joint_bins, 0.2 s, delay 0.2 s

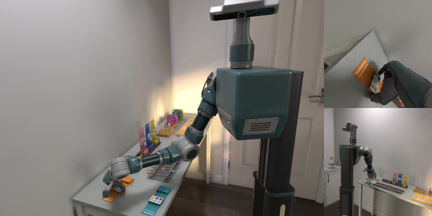R joints 24 6 -30 76 -30 -93 43, 552 -175 15, -24 -43 -87, 87 -49 0, 34, tips 15 13 125, 15 80 126, 7 43 69, -10 40 61, -21 40 55. Torso joints 792. Base. Camera 341 670 625, -3 -96 -26, -100 4 -5

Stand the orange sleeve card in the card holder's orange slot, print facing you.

117 135 134 161 124 120 141 51 128 128 128 128 128 128 128 129 127 128 128 127 128 129 127 128 128 128 128
